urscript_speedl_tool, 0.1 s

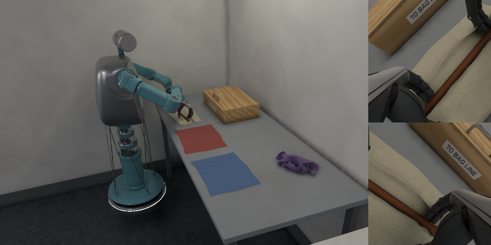R -80 934 1989, -30 95 -8, 91 31 27, 52, tips 15 13 124, 21 81 125, 4 80 125. L -155 934 2164, -30 95 -9, -91 -31 -26, 52, tips 15 -13 124, 21 -80 126, 4 -80 125. Base. Camera 963, -4 44 90, 100 8 0

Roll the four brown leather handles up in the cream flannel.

speedl(in_tool([-0.004, 0.002, 0.022, -0.39, -0.04, 0.01]), a=5) # right
rq_move(116) # right
set_thumb([0.000, 0.000, 0.000]) # right
set_index([0.000, 0.000, 0.000]) # right
set_middle([0.000, 0.000, 0.000]) # right
speedl(in_tool([0.003, 0.002, 0.012, 0.27, -0.01, 0.00]), a=5) # left
rq_move(115) # left
set_thumb([0.000, 0.000, 0.000]) # left
set_index([0.000, 0.000, 0.000]) # left
set_middle([0.000, 0.000, 0.000]) # left
set_base([0.000, 0.000, 0.00])
